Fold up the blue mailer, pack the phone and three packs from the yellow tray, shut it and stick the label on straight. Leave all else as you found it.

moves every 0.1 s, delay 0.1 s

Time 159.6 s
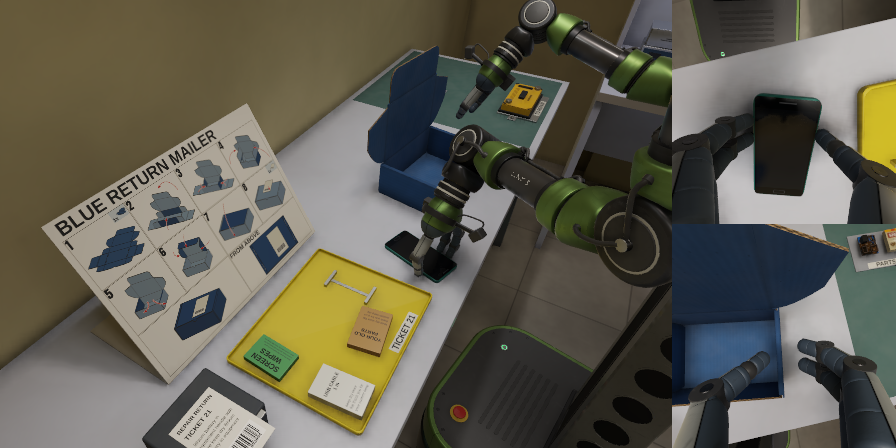C542 R577628502470591530560494580030t500476646i512523647m488523646e663585436 L550663407500600501428501430066t500543645i512459647m488460647e589583341

L527502482500491500500
L523502483500493500500
L516502488
hold
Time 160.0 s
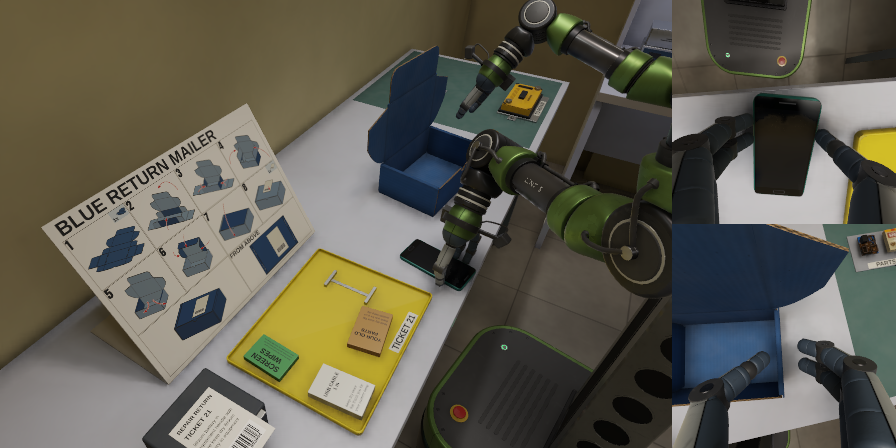C542 R578628501470591530560494580030t500476646i512523647m488523646e663585436 L558663402500600502436501423067t500543645i512459647m488459647e588582335

hold
hold
hold
L505501495
L509500492
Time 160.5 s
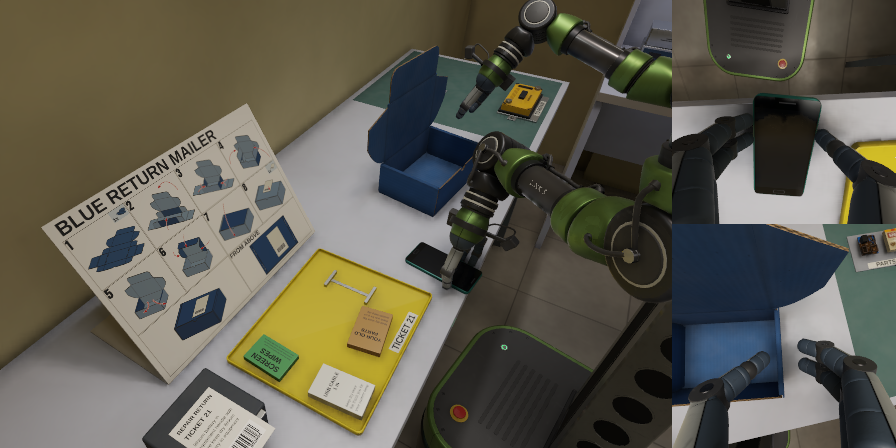C542 R577628502470591530560494580030t500476646i512523647m488523646e663585436 L560663401500600502438502422067t500543645i512459647m488459647e588581333

L514500488
L517500486
L518500485
L518500486
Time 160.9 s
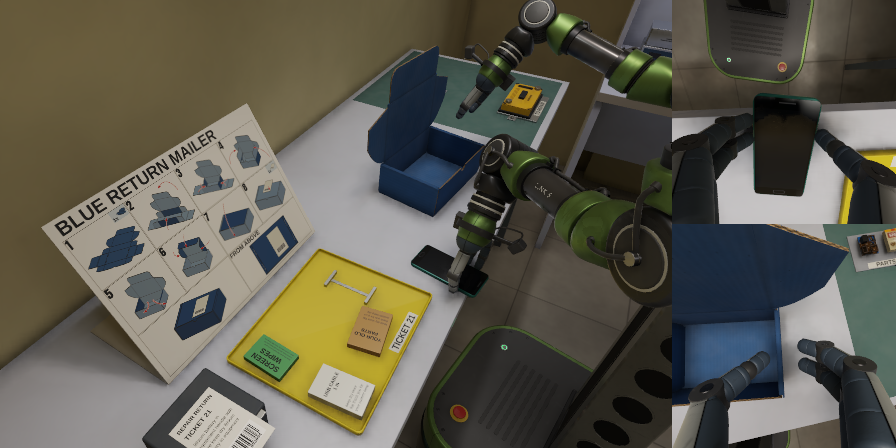C542 R577628501470591530560494580030t500476646i512523647m488523646e663585436 L563663398501600501438501422067t500543645i512459647m488459647e587580330

L517500487
L515500488
L511500492
Lt500494500i500503500m500505499
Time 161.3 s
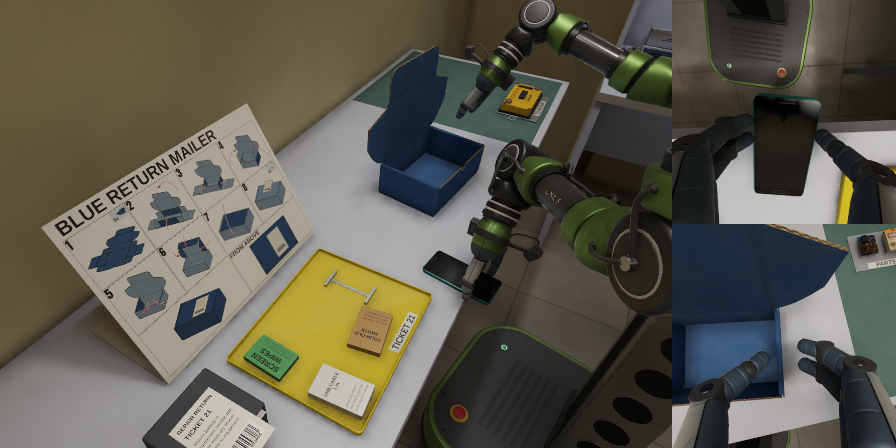C542 R577628501470591530560494580030t500476646i512523647m488523646e663585436 L568663394500600502438501422067t500543645i512459647m488459647e584579326

Lt500498500i500501500m500502500
Lt500501500i500499500m500499500
Lt500502500i500498500m500498500
Lt500503500i500496500m500497500
Lt500503500m500496500
Lm500497500
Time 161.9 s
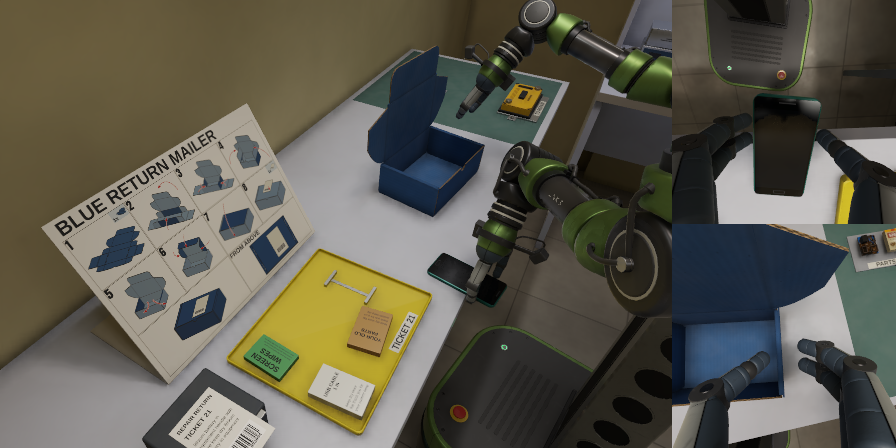C542 R577628501470591530560494580030t500476646i512523647m488523646e663585436 L570663393501600501438501422071t500545645i512457647m488457647e582578325

hold
hold
L500502499
L500504499
L500505499
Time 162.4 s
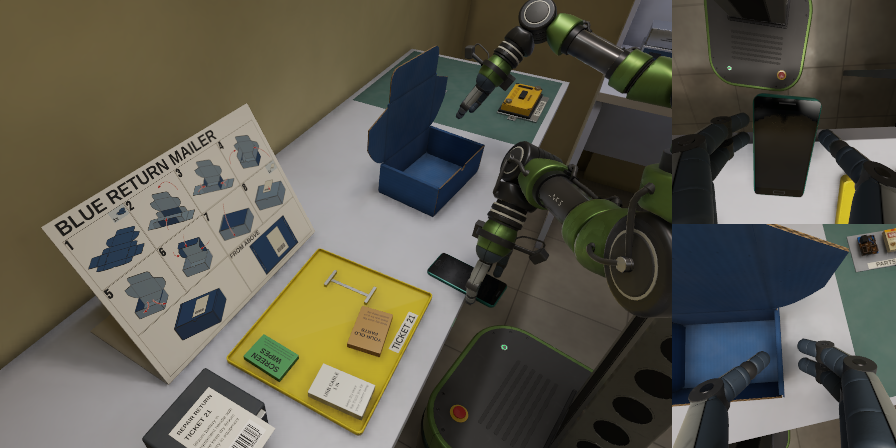C542 R577628501470591530560494580030t500476646i512523647m488523646e663585436 L570663393501600501438501422075t500547645i512454647m488455647e582578325

L500504500
hold
hold
hold
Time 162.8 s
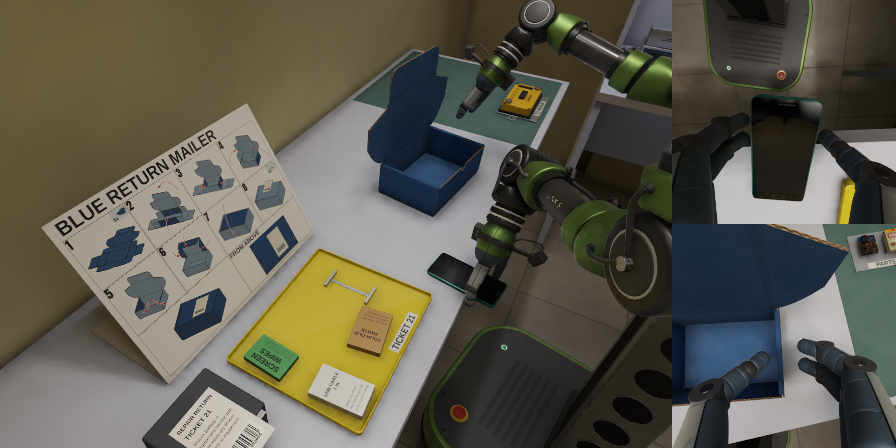C542 R577628501470591530560494580030t500476646i512523647m488523646e663585436 L570664393501600501438501422075t500547645i512454647m488455647e583578325

Lt500495501i500504500m500504500
Lt500487501i500512500m500512500
hold
Lt500499500i500500499m500500499
Lt500491498i500506499m500506499
Lt500481496i500513498m500513498
L501500500t500474494i500520497m500520497
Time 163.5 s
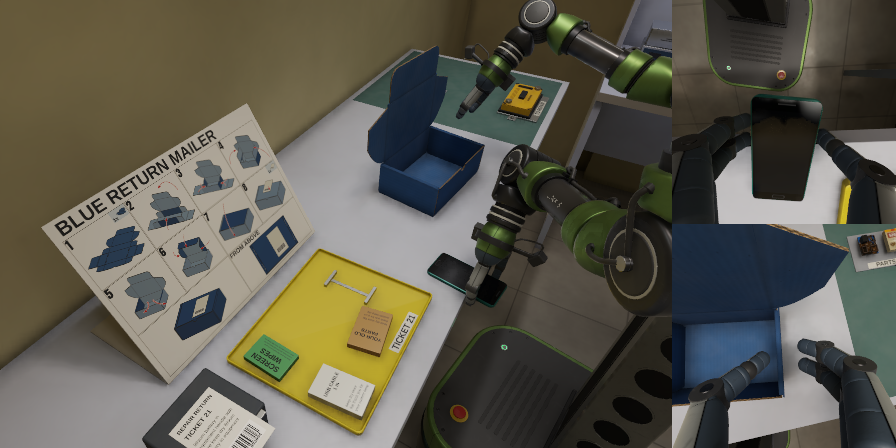C542 R577628501470591530560494580030t500476646i512523647m488523646e663585436 L570664393501600501438501422067t500542645i512458647m488458647e583578325

Lt500476495
Lt500475495i500522497m500522497
L501497500
L501494500
L500490499
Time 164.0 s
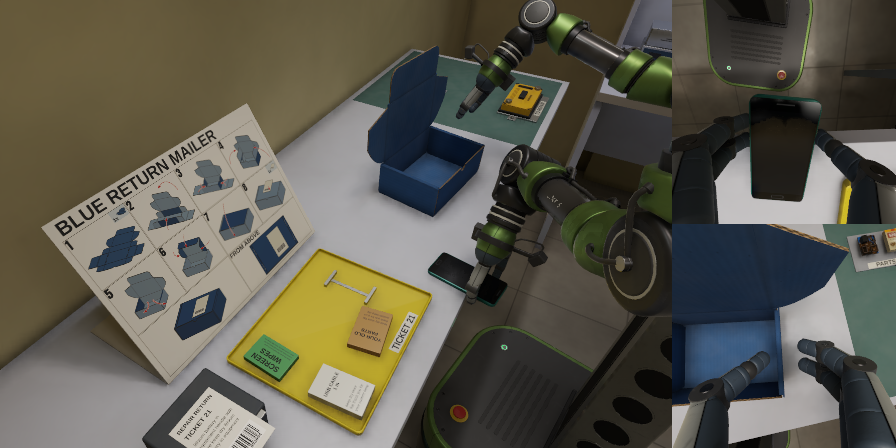C542 R577628501470591530560494580030t500476646i512523647m488523646e663585436 L570664393501600501438501422065t500540645i512458647m488458647e583578325

L500486499
L500483499
L501480500
L501485500
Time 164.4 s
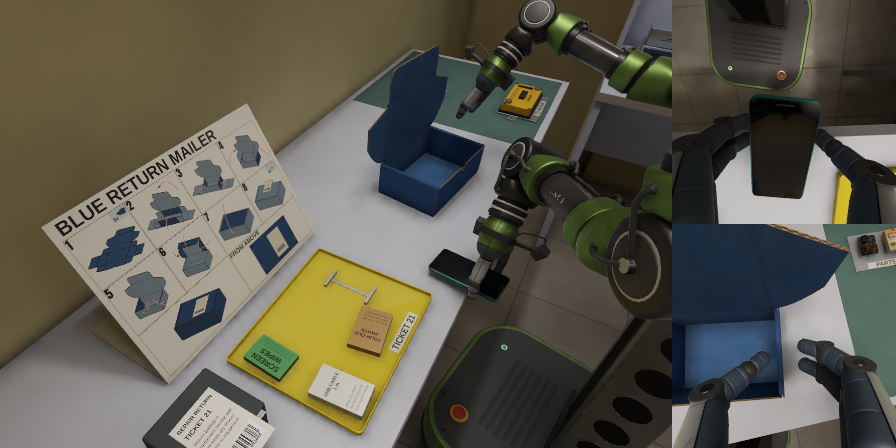C542 R577628501470591530560494580030t500476646i512523647m488523646e663585436 L570660393501600501438501422065t500540645i512458647m488458647e583578324

hold
L500496500
hold
hold
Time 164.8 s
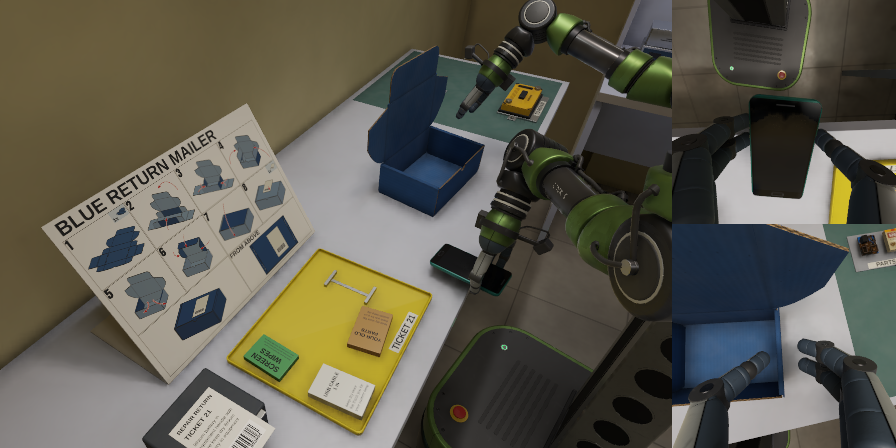C542 R577628501470591530560494580030t500476646i512523647m488523646e663585436 L570657393501600501438501422065t500540645i512458647m488458647e583578323

hold
L497493504500503500500
L493486509500507500500
L489479515500511500500
L487477519500514500500
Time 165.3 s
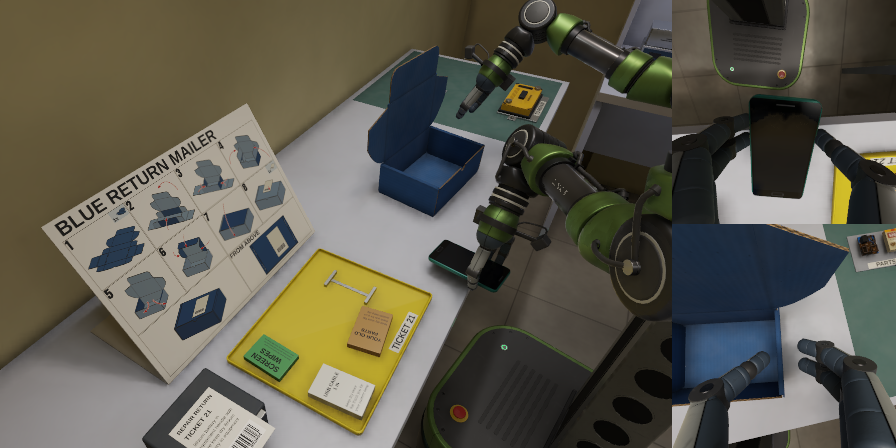C542 R577628501470591530560494580030t500476646i512523647m488523646e663585436 L568655395501600501435502424065t500540645i512458647m488458647e583578324

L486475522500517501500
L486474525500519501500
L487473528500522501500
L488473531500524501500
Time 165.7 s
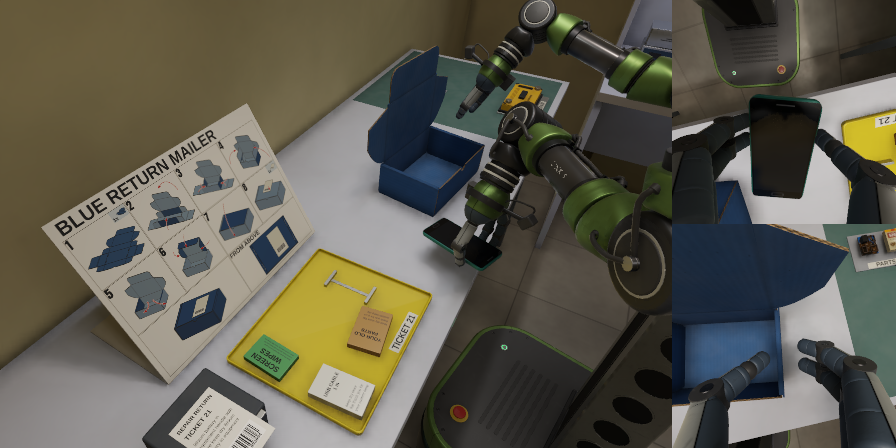C542 R577628501470591530560494580030t500476646i512523647m488523646e663585436 L564647402501600501422501438065t500540645i512458647m488458647e585579327

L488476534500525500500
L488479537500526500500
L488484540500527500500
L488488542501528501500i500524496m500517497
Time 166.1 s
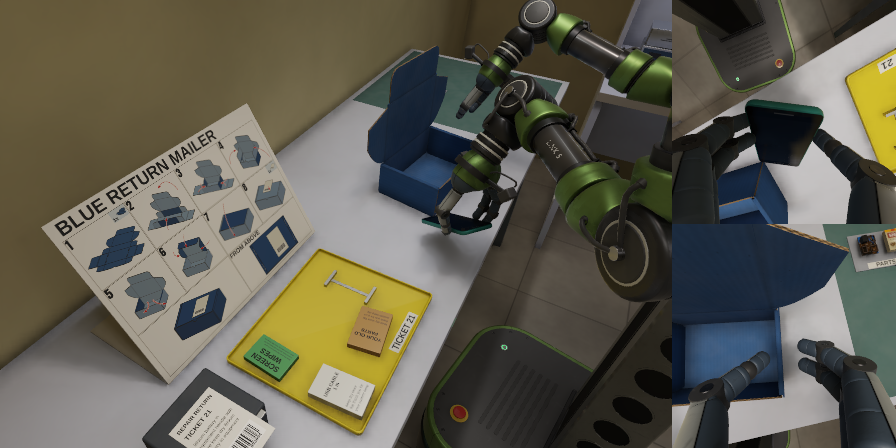C542 R577628501470591530560494580030t500476646i512523647m488523646e663585436 L560640412502600500408502461062t500539645i512457647m488463647e585581333

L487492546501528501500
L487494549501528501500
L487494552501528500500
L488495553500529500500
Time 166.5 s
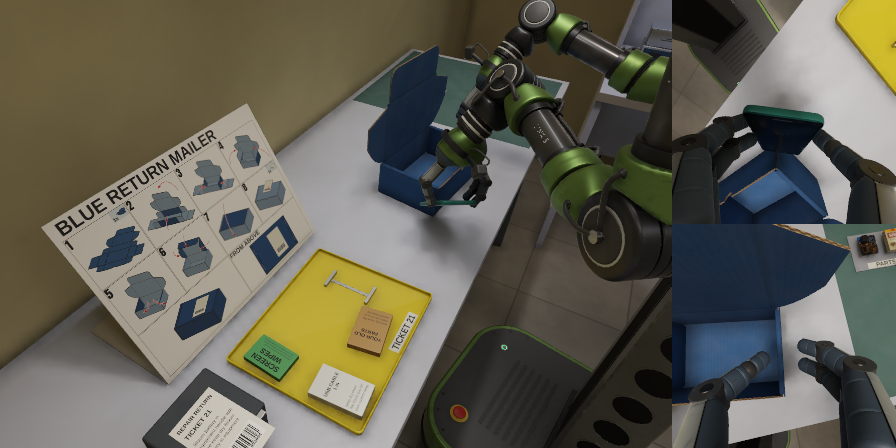C542 R577628501470591530560494580030t500476646i512523647m488523646e663585436 L556637427501600500400501491062t500539645i512457647m488463647e584584342

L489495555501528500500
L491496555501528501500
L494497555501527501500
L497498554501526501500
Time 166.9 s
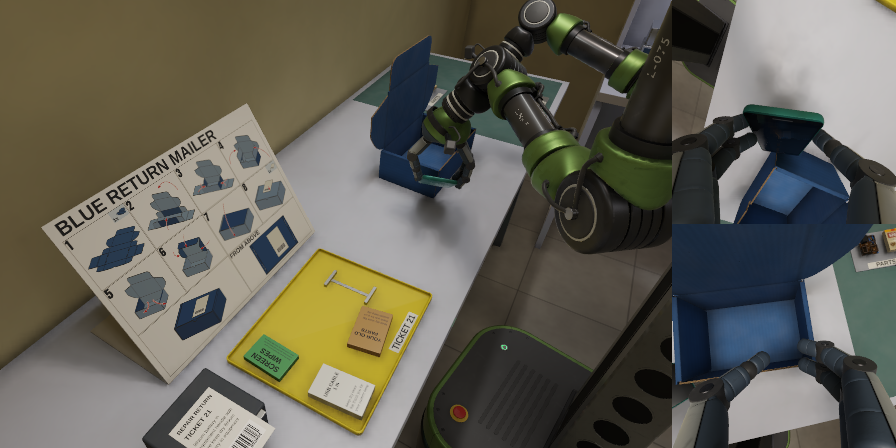C542 R577628502470591530560494580030t500476646i512523647m488523646e663585436 L552636444501600499402502522062t500539645i512457647m488463647e583586355

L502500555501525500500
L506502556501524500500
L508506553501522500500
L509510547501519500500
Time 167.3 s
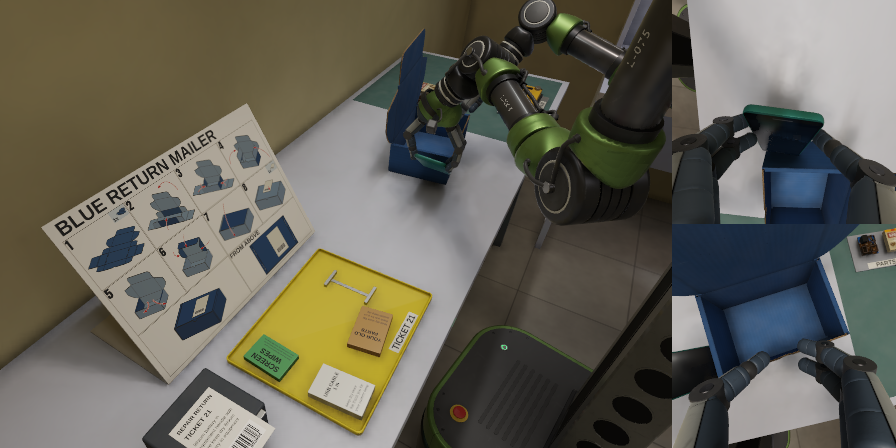C542 R577628502470591530560494580030t500476646i512523647m488523646e663585436 L552637462501600499412501548062t500539645i512457647m488463647e581586367

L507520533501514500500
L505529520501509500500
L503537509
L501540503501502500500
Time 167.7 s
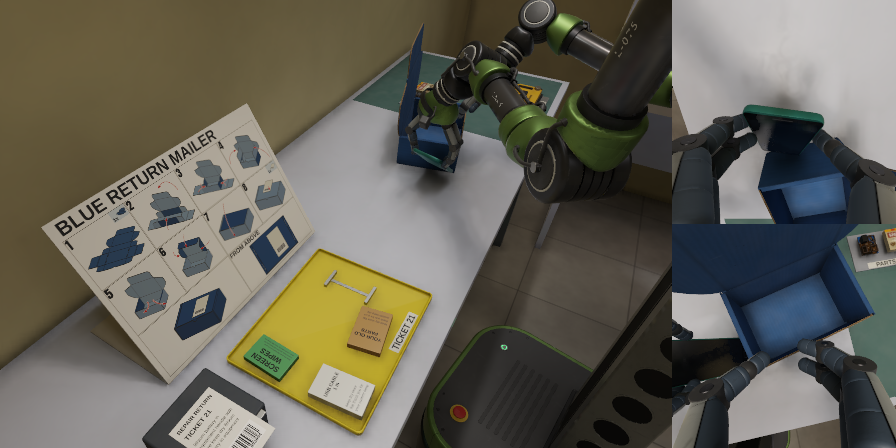C542 R578628502470591529560494580030t500476646i512523647m488523646e663585436 L554644473500600499420501561062t500539645i512457647m488463647e580585377

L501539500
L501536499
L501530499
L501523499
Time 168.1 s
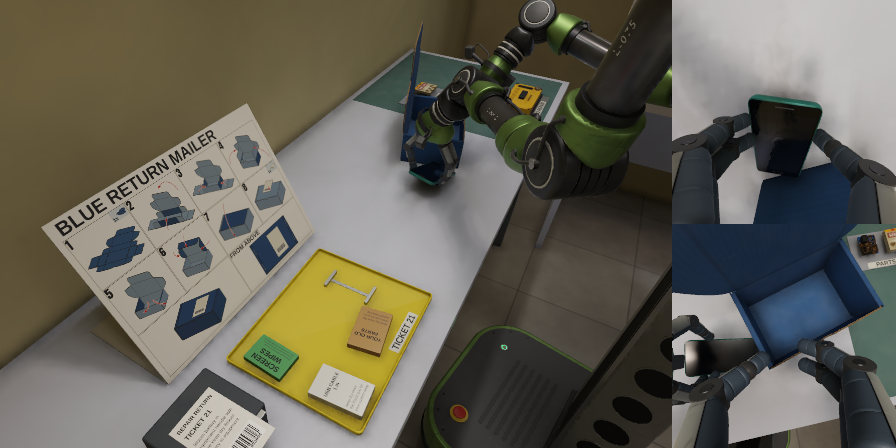C542 R578628501470591530560494580030t500476646i512523647m488523646e663585436 L554656473501600499421501561062t500539645i512457647m488463646e579585379

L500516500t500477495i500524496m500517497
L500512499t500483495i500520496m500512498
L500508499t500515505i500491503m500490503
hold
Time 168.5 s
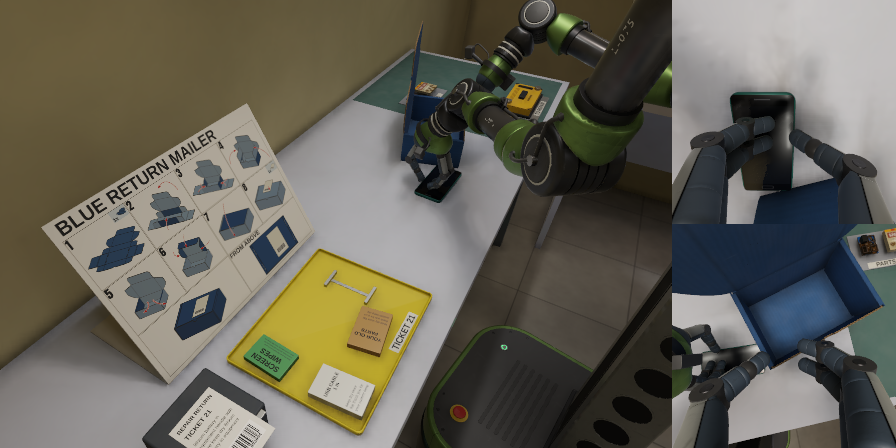C542 R578628502470591530560494580030t500476646i512523647m488523646e663585436 L554662474501600499421501561013t500513640i512483643m488482643e579584380

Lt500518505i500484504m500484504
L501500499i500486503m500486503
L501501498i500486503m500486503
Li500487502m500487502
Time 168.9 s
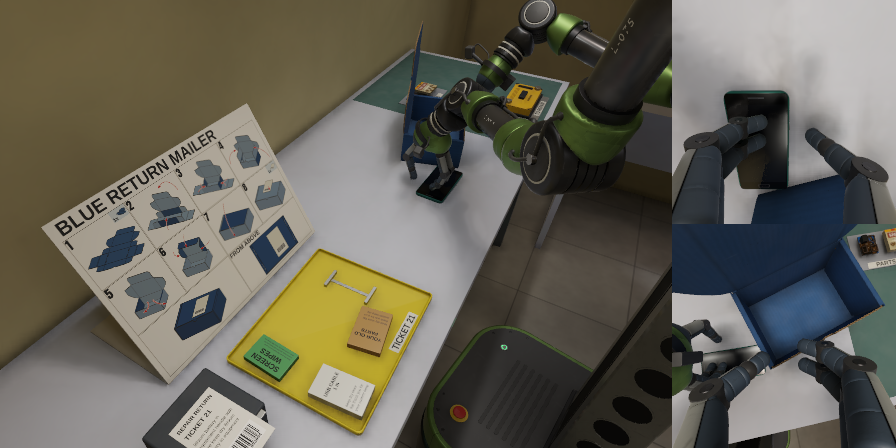C542 R578628502470591530560494580030t500476646i512523647m488523646e663585436 L554661474501600500421501561044t500532646i512472646m488472646e579584381

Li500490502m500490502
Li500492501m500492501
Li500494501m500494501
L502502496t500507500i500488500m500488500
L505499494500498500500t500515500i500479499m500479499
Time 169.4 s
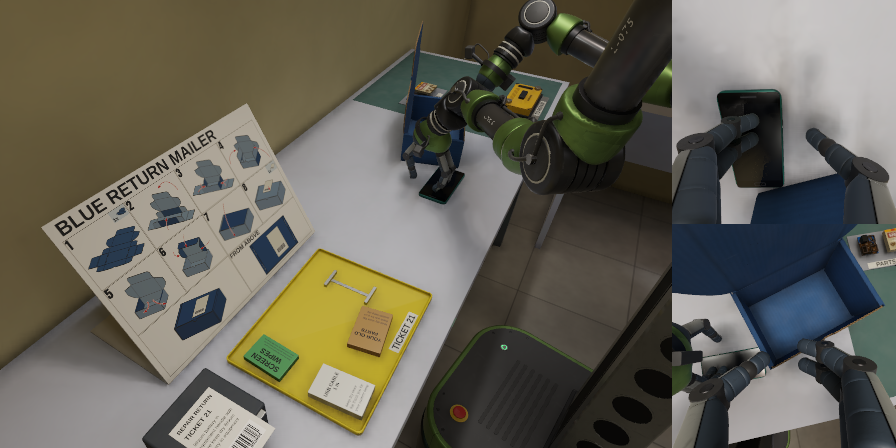C542 R578628502470591530560494580030t500476646i512523647m488523646e663585436 L554661475501600500421501561052t500533646i512464647m488464647e579584381

L509496491500497500500i500478498m500478498
L513496489500495500500i500483498m500483498
L515495488501493501500i500499500m500500499
L517497487500492500500i500508501m500508501
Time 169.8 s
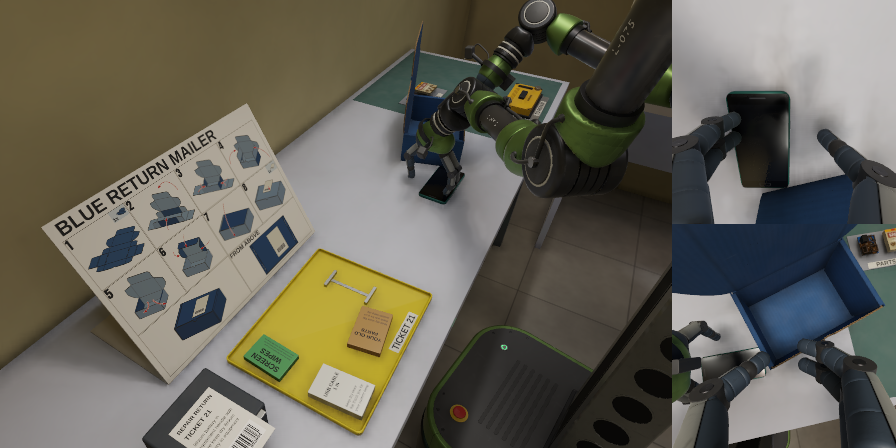C542 R578628502470591529560494580030t500476646i512523647m488523646e663585436 L556660473501600499420501559086t500547646i512444646m488443646e580585379

L516498488500493500500t500504500i500507501m500507501
L511499492500495500500i500504500m500504501
L506501495i500501500
L502506498i500501500
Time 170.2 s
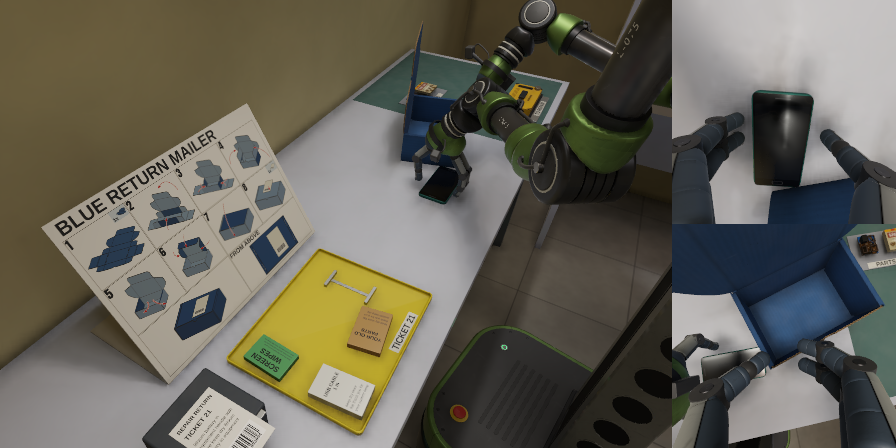C542 R578628502470591530560494580030t500476646i512523647m488523646e663585436 L561660469501600500415501553084t500550646i512449647m488449646e581585376

L501511498
L501513499
L501512499
L500508499
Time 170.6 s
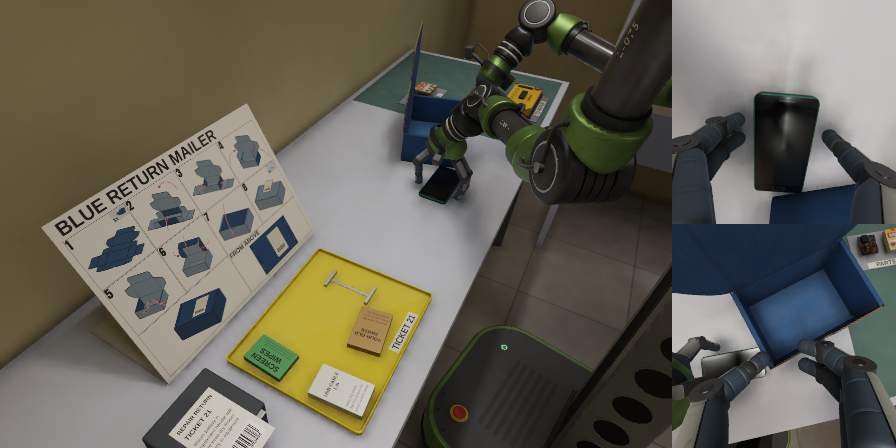C542 R578628502470591530560494580030t500476646i512523647m488523646e663585436 L561662469501600500415501552084t500551646i512450647m488450647e581585376

L500506499t500495500i500506500m500506500
Lt500488500i500512500m500512500
hold
Lt500488500i500513500m500513500
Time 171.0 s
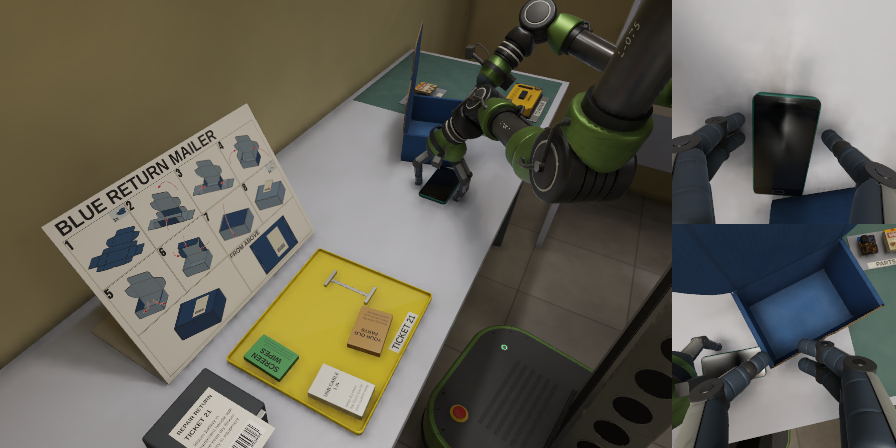C542 R578628501470591530560494580030t500476646i512523647m488523646e663585436 L561663469501600500415501552082t500550645i512451646m488451646e581585377

Lt500488500i500513500m500512500
Lt500499500i500501500m500501500
Lt500496500i500502500m500502500
Lt500493499i500504500m500504500
L500506495
L497505488499499500500t500491499i500506500m500506500
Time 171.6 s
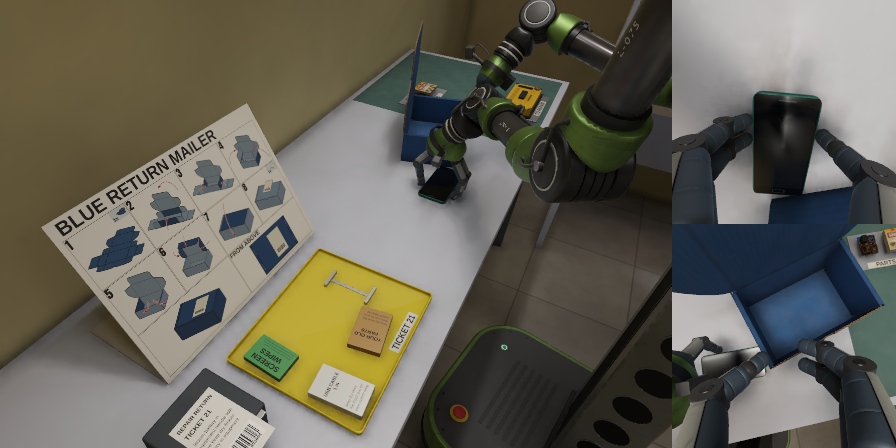C542 R578628501470591530560494580030t500476646i512523647m488523646e663585436 L561663469501600500415500552068t500543645i512458646m488458646e581585377

L494505480499497500500t500492500i500507500m500507500
L491504471499495500500
L489504466500494500500
L489504463500492500500
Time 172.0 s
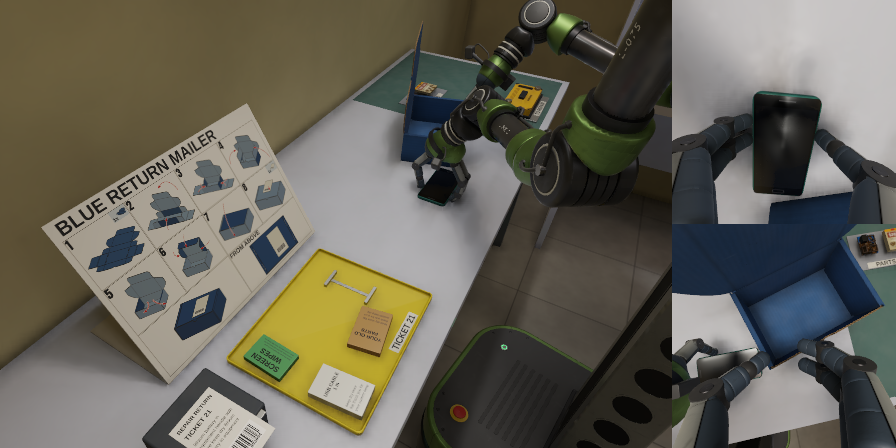C542 R578628502470591529560494580030t500476646i512523647m488523646e663585436 L560663466501600500414501550067t500543645i512459646m488459646e581585374

L489504462499489500500
L489504461499486500500
L489504461499483500500
L490504459499480500500
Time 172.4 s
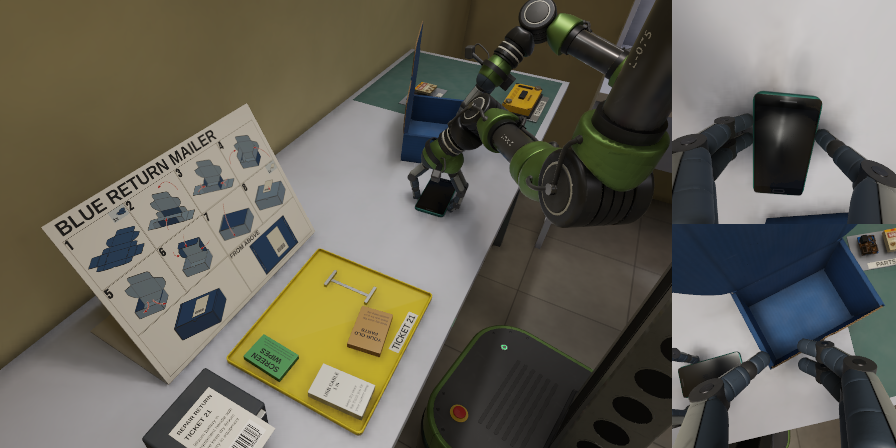C542 R578628502470591530560494580030t500476646i512523647m488523646e663585436 L557663456501600501409501541067t500543645i512459646m488459646e581586365

L491504459499478500500
L492504458499476500500
L493504458499474500500
L494504458499473500500
